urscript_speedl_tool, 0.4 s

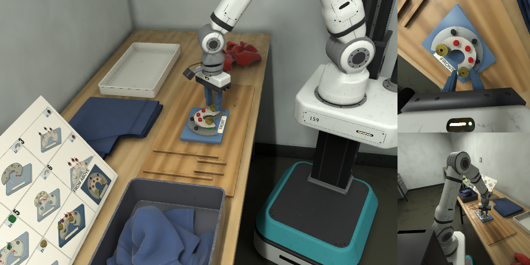R 10 646 965, 0 100 1, -67 0 74, 31. Base. Camera 721, -4 62 79, 100 6 0

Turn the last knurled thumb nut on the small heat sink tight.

speedl(in_tool([0.000, -0.001, 0.000, 0.01, 0.01, -1.34]), a=5)
rq_move(254)
set_base([0.000, 0.000, 0.000])
